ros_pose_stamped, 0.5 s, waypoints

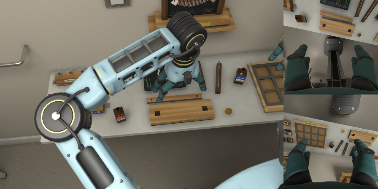R 383 -279 333, 0 0 -100, 0 100 0, 112, tips 19 -66 131, 19 66 131, -19 66 131, -19 -66 131. L 406 60 292, 0 0 -100, 0 -100 0, 112, tips 19 66 131, 19 -66 131, -19 -66 131, -19 66 131. Base. Camera 62 224 894, 51 -8 -86, -26 -96 -7
right_pose: {position: {x: 0.3827, y: -0.2793, z: 0.3334}, orientation: {x: 0.000, y: -1.000, z: -0.002, w: 0.001}}
right_gripper: {position: 0.1117}
right_thumb: {thumb_x: 0.0186, thumb_y: -0.0658, thumb_z: 0.1312}
right_index: {index_x: 0.0186, index_y: 0.0657, index_z: 0.1312}
right_middle: {middle_x: -0.0186, middle_y: 0.0657, middle_z: 0.1312}
right_ring: {ring_x: -0.0186, ring_y: -0.0657, ring_z: 0.1312}
left_pose: {position: {x: 0.4062, y: 0.0599, z: 0.2919}, orientation: {x: -1.000, y: 0.000, z: 0.000, w: 0.001}}
left_gripper: {position: 0.1117}
left_thumb: {thumb_x: 0.0186, thumb_y: 0.0661, thumb_z: 0.1310}
left_index: {index_x: 0.0186, index_y: -0.0661, index_z: 0.1311}
left_middle: {middle_x: -0.0186, middle_y: -0.0661, middle_z: 0.1311}
left_ring: {ring_x: -0.0186, ring_y: 0.0661, ring_z: 0.1310}
base: {forward: 0.0000, left: 0.0000, turn_left: 0.000}

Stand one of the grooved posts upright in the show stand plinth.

right_pose: {position: {x: 0.3837, y: -0.2760, z: 0.3330}, orientation: {x: 0.000, y: -1.000, z: -0.001, w: 0.000}}
left_pose: {position: {x: 0.4076, y: 0.0631, z: 0.2915}, orientation: {x: -1.000, y: 0.000, z: 0.000, w: 0.000}}
base: {forward: 0.0191, left: 0.0299, turn_left: -0.168}
